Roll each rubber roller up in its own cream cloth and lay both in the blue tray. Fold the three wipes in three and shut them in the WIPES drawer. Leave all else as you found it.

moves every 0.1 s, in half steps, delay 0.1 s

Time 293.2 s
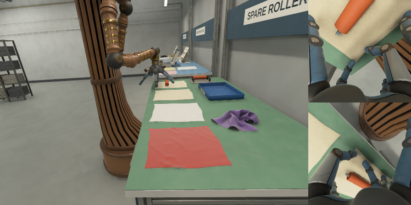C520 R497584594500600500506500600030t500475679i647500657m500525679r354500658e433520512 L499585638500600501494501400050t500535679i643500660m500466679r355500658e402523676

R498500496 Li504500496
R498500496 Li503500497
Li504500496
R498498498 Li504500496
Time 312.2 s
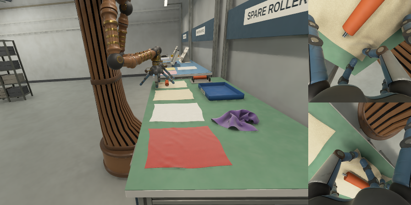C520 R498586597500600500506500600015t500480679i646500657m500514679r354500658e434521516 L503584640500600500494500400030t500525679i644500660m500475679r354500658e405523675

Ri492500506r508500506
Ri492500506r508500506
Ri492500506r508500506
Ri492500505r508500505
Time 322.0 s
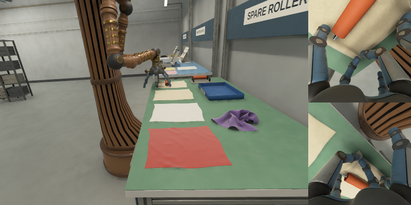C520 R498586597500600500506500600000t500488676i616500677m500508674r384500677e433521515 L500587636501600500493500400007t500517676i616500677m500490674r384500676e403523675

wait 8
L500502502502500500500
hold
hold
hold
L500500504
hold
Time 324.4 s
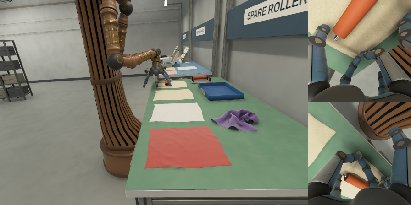C520 R498586597500600500506500600000t500488676i616500676m500507674r384500677e433521515 L500587636500600500494500400000t500513675i616500676m500494673r383500676e404523675

Lr501500500
Rt500509495 Lm500508495r500500499
hold
Lr500501500
R498498502 Lr501500500
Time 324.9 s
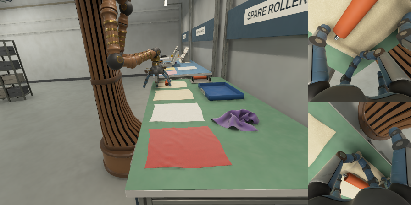C520 R498586597500600500506500600000t500488676i615500677m500507675r384500677e433521515 L500586636500600500494500400000t500513675i616500677m500494673r384500677e404523675

R500494502 L498496500
R502490502 L500490500
R502486502 L502486500498500502500
R504484502 L504484500
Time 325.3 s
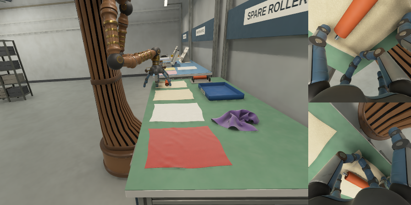C520 R498585597500600500506500600000t500488677i615500677m500507675r384500677e433521516 L500585636500600500494500400000t500513675i616500677m500494673r385500677e404523675

R506482500 L506482498
R506482500 L506482498
R508484502 L508484500
R508484502 L508484500
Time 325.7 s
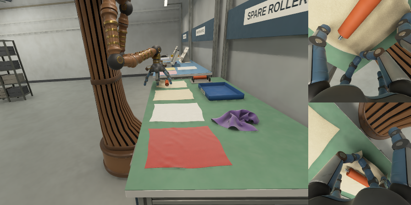C520 R500581597500600500506500600000t500488677i615500677m500507675r384500677e434521517 L502581636499600500494500400000t500513675i616500677m500494673r385500677e406524675

R510484499 L508484500
R512486499 L510486499
R512486499 L514486499
R510486499 L514486501
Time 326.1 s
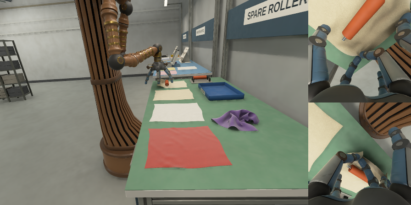C520 R502578597500600500506500600000t500488677i615500677m500507675r384500677e434522519 L504578635499600500494500400000t500513675i616500677m500494673r385500677e409524674

R510490499 L510490501
R508492502 L506494500
L504496500
hold
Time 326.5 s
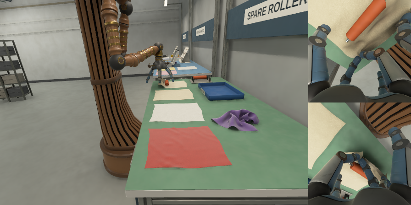C520 R505576597500600500506500600000t500488677i615500677m500507675r384500677e435523522 L507576635499600500494500400000t500513675i616500677m500494673r385500677e412525674

hold
hold
R502496500 L502496500
R506494500 L506494500
R510492499 L508492500
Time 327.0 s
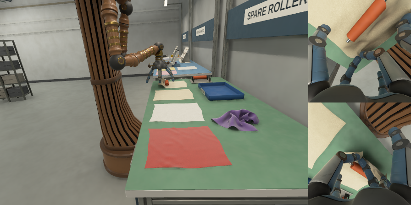C520 R505576597500600500506500600000t500488677i615500677m500507675r384500677e435523522 L507576635499600500494500400000t500513675i616500677m500494673r385500677e413525674

R512490499 L510490499
R514488499 L514488499500500498500
R518488499 L518488499
R520490499 L520490499
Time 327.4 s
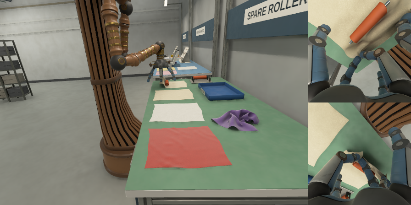C520 R508573596500600500506500600000t500488677i615500677m500507675r384500677e435524525 L511574635500600500494500400000t500513675i616500677m500494673r385500677e416526673

R518492499e509504516 L520492499
R520496499498502498500e509502516 L520496499
R520498499 L520498499
R520498499 L520498499
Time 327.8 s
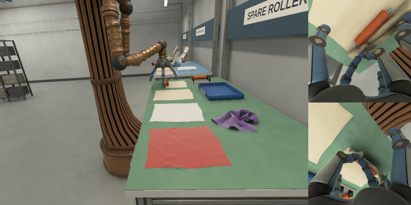C520 R513572596500600499507501600000t500488677i615500677m500507675r384500677e437525529 L516573635500600500494500400000t500513675i616500677m500494673r385500677e421526672

R522500499e498508532 L520498499
R522502499e496508538 L522500499502500498500
R520502499e498506536 L522504499
R520502499 L522504499
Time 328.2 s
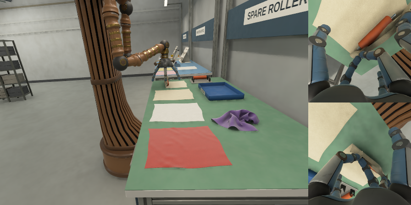C520 R518573596500600500507500600000t500488677i615500677m500507675r384500677e436526535 L521573634500600501494501400000t500513675i616500677m500494673r385500677e426527672

R520504499 L520504499
R518504499 L516506499
R516506499 L516506499
R514512499 L514510499
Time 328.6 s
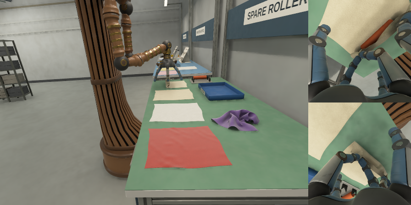C520 R523574595500600499507501600000t500488677i615500677m500507675r384500677e437527541 L525574634500600501494501400000t500513675i616500677m500494673r385500677e430527671

R514514499 L514514499
R510514499 L512514499
R508514500 L508514500
R506512500 L506512500
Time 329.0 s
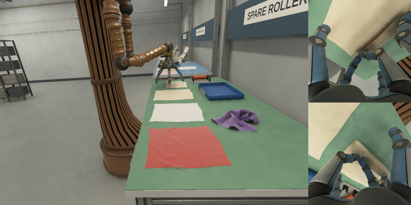C520 R526577595500600499507501600000t500488677i615500677m500507675r384500677e437527545 L528577634500600501494501400000t500513675i616500677m500494673r385500677e433527671

R504508500 L504508500
hold
hold
L498500500
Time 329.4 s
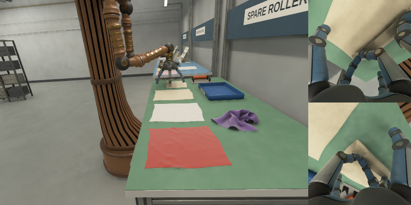C520 R527579595500600499507501600000t500488677i615500677m500507675r384500677e437527546 L529579634501600501494501400000t500513675i616500677m500494673r385500677e433527671

hold
hold
hold
R502500500 L502498500
R504502500 L506500500
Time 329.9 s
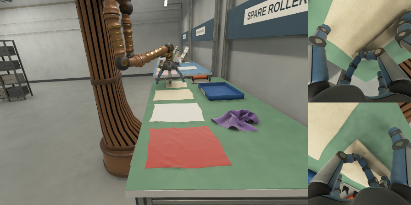C520 R527579595500600499507501600000t500488677i615500677m500507675r384500677e437527546 L529579634501600501494501400000t500513675i616500677m500494673r385500677e433527671

R508502500502500500500 L508502500
R510504497 L510504499498502502500
R510504497500498500500 L510504499
R508504500 L510504499
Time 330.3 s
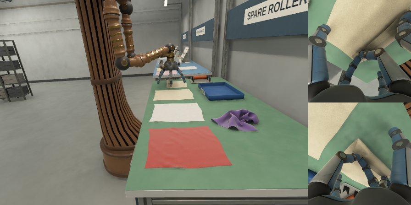C520 R529580595500600500507500600000t500488677i615500677m500507675r384500677e438527548 L532580634500600500493500400000t500513675i616500677m500494673r385500677e435527671

R508506502 L508504500
R508508500500500500500 L508506500
R506508500 L506508500
R506508500 L506508500
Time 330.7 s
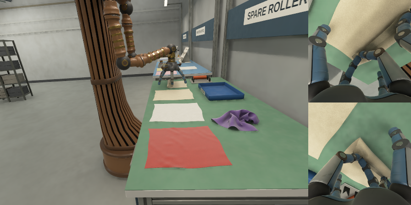C520 R532581595500600500506500600000t500488677i615500677m500507675r384500677e438527552 L534581633500600500493500400000t500513675i616500677m500494673r385500677e438527670

R506508500 L506510500
R504510500 L504510500
R502508500 L502508500
R500506498 L500506500
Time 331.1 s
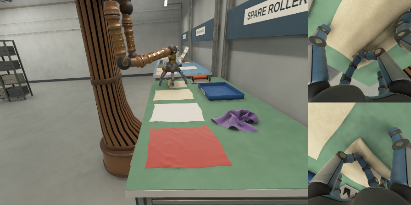C520 R533584595500600500506500600000t500488677i615500677m500507675r384500677e438527554 L536584633500600500493500400000t500513675i616500677m500494673r385500677e439527670

L498504500
R498500500
R498500500 L496502500
hold
L498498500
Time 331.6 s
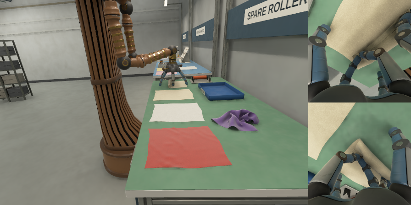C520 R534584595500600500506500600000t500488677i615500677m500507675r384500677e438527554 L536584633500600500493500400000t500513675i616500677m500494673r385500677e439527670

hold
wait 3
Rt500507496i503500498m500490494r497500499 Lm500507496
R498498500t500502499i515500492m500498499r486500493 L496500500500498500500t500495498r499500500
R498496498t500494501i524500486m500510503r481500489 L498498502t500498499i508500496m500502499r491500496
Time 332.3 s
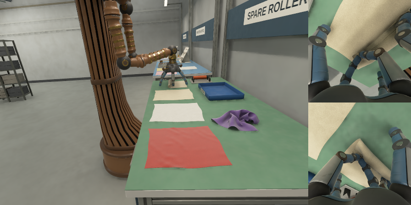C520 R533584595500600500506500600000t500488677i617500677m500507675r383500676e438527554 L536584633500600500493500400000t500513675i616500677m500494673r385500677e439527670

R500496496t500494502i522500486m500511504r479500487 L500498504t500504502i517500491m500492503r480500489
R502496494t500489502i515500489m500517504r482500487 L502496506t500509504i525500484m500484506r477500486
R502496494i510500492m500515503r488500491 L502496506t500510504i517500489m500483506r480500487
Rt500496501m500510502r493500494 Li514500490m500489504r486500489
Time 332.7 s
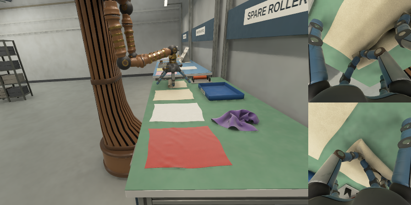C520 R534584594500600500506500600020t500480679i641500662m500519678r359500662e439527554 L536584634500600500494500400015t500519678i635500666m500485677r365500666e439527670

Rt500499500m500502500 Lt500502500i508500494
R498498500m500498500 Li505500495m500499500
hold
Rt500501500m500499499 Li503500497
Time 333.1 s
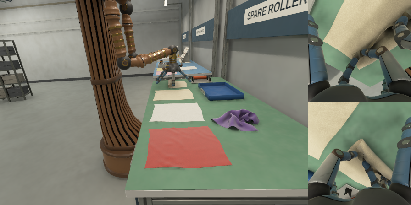C520 R534583593500600500506500600027t500477679i645500659m500524679r354500658e439527554 L536584635500600500494500400026t500523678i643500660m500477679r355500658e440527670

Rt500504498i499500500m500494497r503500502 Li503500497
R500496498i500500499m500495498r502500502 L500496502i503500497
R506492498t500501500i502500498m500498500r501500501 L504492502i503500497
R510488495t500496501m500503501r498500499 L510488503502500498500t500502500i503500497m500498500
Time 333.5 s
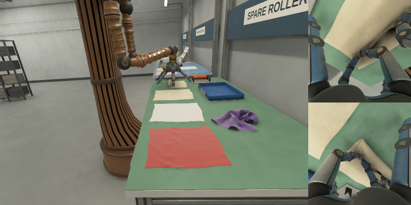C520 R535583593500600500506500600019t500481677i640500662m500520677r356500659e439527554 L537583635500600500494500400026t500523678i641500662m500477679r354500657e440527670

R512484491t500495502i505500496m500505502 L514484507i503500497
R509480489t500494501i505500496m500506501 L513480509t500503500m500497500
R503478490i504500496 L511478509i506500494
R497478490t500496500i502500498m500505500 L507478510t500504500m500496500
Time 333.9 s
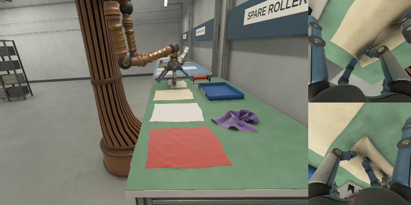C520 R537579591500600500506500600030t500475679i645500659m500525679r354500658e440527559 L540580636501600500494500400031t500525678i639500664m500475679r354500657e442527670

R495480486t500497500i502500498 L507478510
R495478486t500496500i504500497m500505500 L507478510t500505500m500495500
R495478486 L507476512
R493478484t500495500i502500498m500505500 L505476512t500504500m500495500
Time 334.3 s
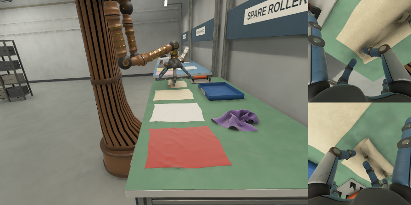C520 R537575589500600500506500600038t500471679i644500659m500529679r354500658e440527558 L541576638500600500494500400038t500529678i640500663m500472679r354500657e444527670

R489478485 L503476512
R487480485t500496500m500504500 L501480512t500503500m500496500
R489484487t500498500 L501482510
R492490492 L500488506
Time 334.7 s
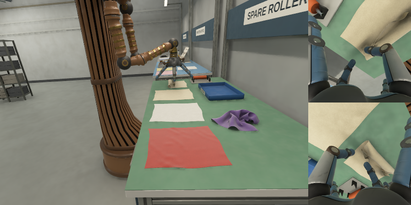C520 R535570585500600500506500600048t500466679i646500657m500534678r354500658e439527555 L543570641501600500494500400048t500534678i640500663m500467679r354500657e446527670

hold
hold
hold
hold
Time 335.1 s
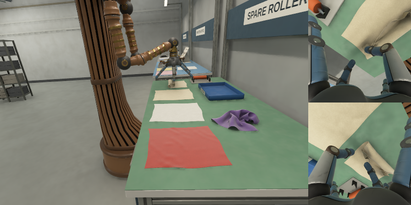C520 R534570585500600500506500600050t500465679i646500657m500535679r354500658e439527554 L543569642500600500494500400049t500534678i640500663m500465679r354500657e446527670

hold
hold
L496498498
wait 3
R494498504 L504498508500498500500t500503500m500498500
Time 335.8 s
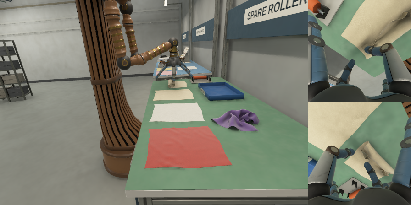C520 R534570585500600500506500600050t500465679i646500657m500535679r354500658e439527554 L543569642500600500494501400050t500534678i640500663m500465679r354500657e446527670

R490498509t500499500m500501500 L509494518500496500500m500497500
R489500515 L515490525500492500500t500506500m500494500
R487500517t500498500m500502500 L520488531500490500500t500503500m500497500
R485502521 L524488537500488500500t500507500m500492500
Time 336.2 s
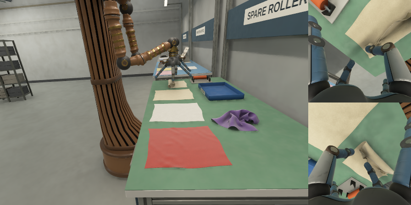C520 R533570587500600500506500600052t500464679i646500657m500536679r354500658e438527553 L545568646500600501498501400058t500539678i640500663m500462679r354500657e448527671

R483502525t500498500m500502500 L526488539500486500500t500503500m500497500
R483502527500502500500t500498500m500502500 L526488537500486500500t500507500m500492500
R485502527t500497500m500503500 L528488535500486500500t500503500m500497500
R486502529500500500500t500498500 L528490529500486500500t500507500m500492500
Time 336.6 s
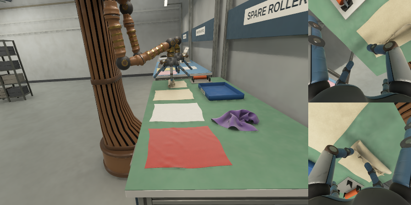C520 R530570593500600500507500600056t500462679i646500657m500538679r354500658e438527551 L552566654500600500509500400070t500545678i640500663m500455679r354500657e453526671

R485502527 L527490523500484500500t500503500m500497500
R485502527 L527490519500482498500t500507500m500492500
R486502529 L527494517500480498500t500503500m500497500
R486502531 L527494517500480500500t500507500m500492500
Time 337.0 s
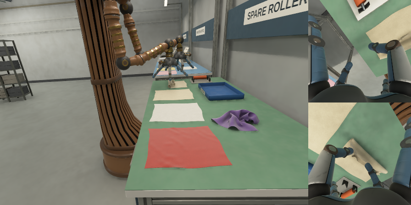C520 R527571598500600500507500600060t500460679i646500657m500540679r354500658e438527552 L557564658500600500520500402080t500550678i640500663m500450679r354500657e458525672

R486504533 L527492517500480500500t500503500m500497500
R486504533 L527492515500482500500t500507500m500493500
R486504533 L527494513500482500500t500503500m500497500
R488506531 L527496511500480498500t500507500m500493500
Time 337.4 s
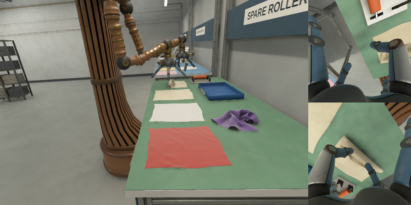C520 R525572605500600500507500600060t500460679i646500657m500540679r354500658e438527554 L564563662499600499534500406093t500556678i640500663m500444679r354500657e465524673

R490506529 L527494509502480498500t500502500m500497500
R491506525 L526496505502482500500t500507500m500493500
R493508522 L526494505500482500500t500502500m500497500
R495510516 L522496503500482498500t500507500m500492500
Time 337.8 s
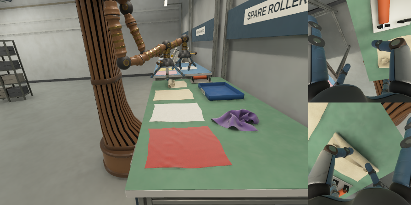C520 R523574612500600500507500600060t500460679i646500657m500540679r354500658e438527556 L571563664499600500549500413106t500563678i640500663m500437679r354500657e471522673

R499510512 L520496501500486498500t500502500m500497500
R500510506 L514498499500490500500t500507500m500493500
R502510504 L510498499500492500500t500511500m500489500
Lt500513500m500488500
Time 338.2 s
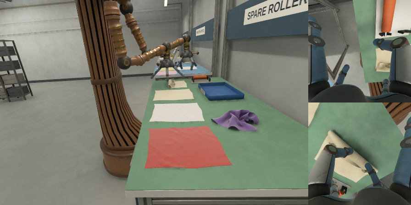C520 R523576615500600500507500600060t500460679i646500657m500540679r354500658e438527558 L575562665499600500558500419118t500569679i640500663m500431679r354500657e475520672

L500498498500498498500m500491500
hold
hold
hold
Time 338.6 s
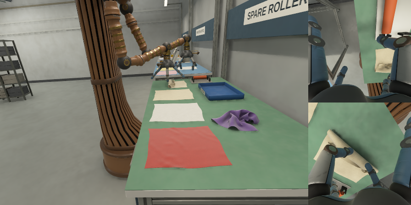C520 R523577615500600500507500600060t500460679i646500657m500540679r354500658e438527558 L576562665500600499560500420140t500580679i640500663m500421679r354500657e475520672

hold
R498500498
R498500496
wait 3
R502502500
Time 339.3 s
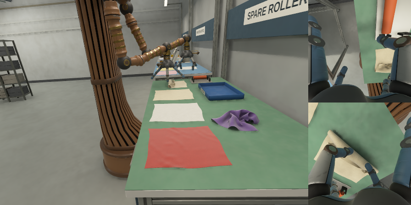C520 R523577615500600500507500600060t500460679i646500657m500540679r354500658e438527558 L576562665500600499559500420140t500580678i640500663m500421679r354500657e475520672

R504504500500498500500
R504506500
R506506500
R510502497
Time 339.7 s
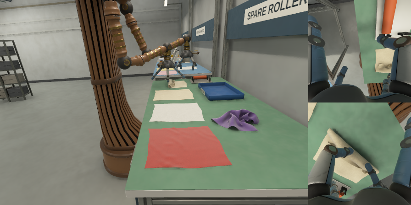C520 R524578615500600500506500600060t500460679i646500657m500540679r354500658e438527559 L576562665500600499559500420140t500580678i640500663m500421679r354500657e475520672

R514498497
R516496497
R516498497m499500501
R516498497
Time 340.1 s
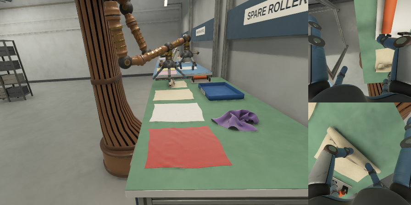C520 R527578615500600500506500600059t500461679i646500657m500540678r354500658e439527562 L576562665500600499559500420140t500580678i640500663m500421679r354500657e475520672

R518498497
R518498497e504496532
R516500497
R516500499
